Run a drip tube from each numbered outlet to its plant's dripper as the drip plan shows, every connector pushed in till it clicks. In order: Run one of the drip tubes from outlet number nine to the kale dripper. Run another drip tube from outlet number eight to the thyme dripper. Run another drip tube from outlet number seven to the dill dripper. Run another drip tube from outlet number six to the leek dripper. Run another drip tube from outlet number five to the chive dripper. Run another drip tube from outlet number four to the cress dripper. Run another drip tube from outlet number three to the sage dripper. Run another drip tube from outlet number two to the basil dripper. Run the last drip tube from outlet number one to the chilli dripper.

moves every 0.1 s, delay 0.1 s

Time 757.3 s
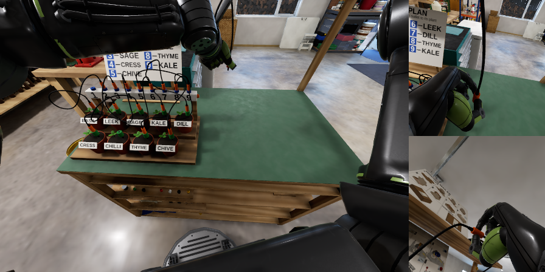C548 R538427361531500595500400501001t518535606i519557607m506545563r490543556l478542551e574507305 L521544364564571527537503407001t518466606i520444608m507456564r490459557l478459552e432512289

R506527500t501511495i502489494
R511543501498500500500t501510496i501490495 L497494499503500501500
R516547501495499501500t502509496i499491495e530526503 L493481498509500503500r500498499e495488491
R518544500490498502500t502508496e528521498 L488469496514501504500e491483487
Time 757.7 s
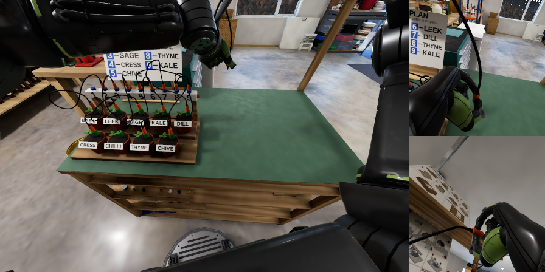C548 R543444362530504595500400504001t517535607i520557607m506545563r490543556l478542551e584517307 L519541364563571532537509407002t518466606i520444608m506455563r490458556l478459551e431510287

R518541498486498502500i500492495e524516496 L486465495516502505500t501495498i501508496e489485486
R517538499483498502500i502492496 L484466496516502505500t500497499i500505497
R517533500482497502500t501508496i501493496 L485467497516502505500t500498499m500500501
R518531501481497502500 L486467498517502504500r500500501l500500501
